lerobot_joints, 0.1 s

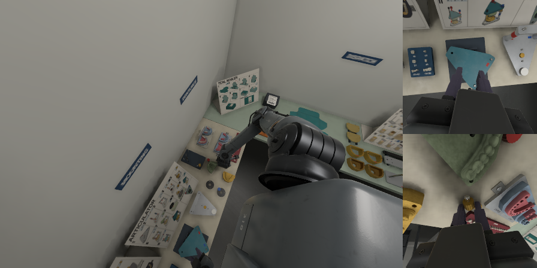R joints 8 52 -76 85 -29 -55 43, 160 -415 23, -4 -38 -92, 81 -55 19, 21. L joints -39 35 -52 115 39 -39 10, 122 146 145, 41 -10 -91, -24 -97 0, 32. Torso joints 744. Base. Camera 188 -58 1019, 21 -43 -88, -90 -43 0
{"right_j1.pos": 7.6, "right_j2.pos": 52.3, "right_j3.pos": -75.6, "right_j4.pos": 84.5, "right_j5.pos": -28.8, "right_j6.pos": -54.6, "right_j7.pos": 43.5, "right_grip.pos": 22, "left_j1.pos": -39.2, "left_j2.pos": 34.6, "left_j3.pos": -51.9, "left_j4.pos": 115.5, "left_j5.pos": 39.5, "left_j6.pos": -39.0, "left_j7.pos": 10.2, "left_grip.pos": 34, "t1.pos": 744.1, "forward.pos": 0.0, "left.pos": 0.0, "turn_left.pos": 0.0}

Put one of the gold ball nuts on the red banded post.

{"right_j1.pos": 7.5, "right_j2.pos": 52.7, "right_j3.pos": -75.3, "right_j4.pos": 85.3, "right_j5.pos": -29.2, "right_j6.pos": -54.9, "right_j7.pos": 43.7, "right_grip.pos": 0, "left_j1.pos": -39.1, "left_j2.pos": 34.7, "left_j3.pos": -52.0, "left_j4.pos": 115.7, "left_j5.pos": 39.3, "left_j6.pos": -39.2, "left_j7.pos": 9.9, "left_grip.pos": 34, "t1.pos": 744.2, "forward.pos": -0.2, "left.pos": -0.2, "turn_left.pos": 0.0}
